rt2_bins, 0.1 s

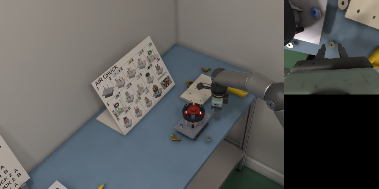R 616 17 40, 0 0 -100, 66 -75 0, 41. Base. Camera -197 790 1256, 64 -31 -70, -51 -85 -9

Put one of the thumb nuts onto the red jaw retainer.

0 128 128 124 128 128 128 159 128 128 128
